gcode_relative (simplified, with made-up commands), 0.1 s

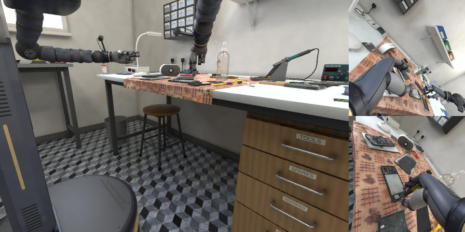R 572 -136 817, 9 12 -99, 65 74 15, 23, tips 15 27 124, 24 66 125, 6 65 125, -10 41 66, -22 40 59. L 470 231 905, 29 -96 0, -96 -29 0, 35, tips 15 -22 124, 24 -72 125, 6 -72 125, -10 -40 66, -22 -39 59. Base. Camera -69 -724 856, 63 72 -29, 75 -66 0

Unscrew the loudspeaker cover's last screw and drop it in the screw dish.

T1 G91 G1 X0.0 Y1.1 Z0.1 A0.5 B-0.1 C-4.1 S23.1
T2 G91 G1 X0.0 Y0.0 Z0.0 A0.0 B0.0 C0.0 S34.6
